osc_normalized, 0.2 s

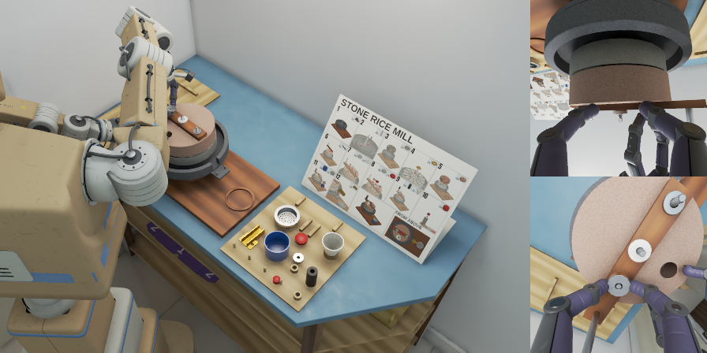R 532 -221 219, -1 -2 -100, -98 21 0, 22, tips 0 -19 145, 0 19 146. L 458 -196 198, 48 -75 -46, 84 54 0, 50, tips 0 34 146, 0 -33 146. Base. Camera -566 -527 1229, 64 2 -77, 3 -100 0

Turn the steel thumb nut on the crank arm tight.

[0.000, 0.000, 0.000, 0.000, 0.000, 0.000, 0.62, 0.000, -0.086, 0.032, 0.000, 0.120, 0.045, 0.000, 0.000, 0.000, 0.000, 0.000, 0.000, 0.19, 0.000, 0.000, 0.000, 0.000, 0.000, 0.000, 0.000, 0.000, 0.000]
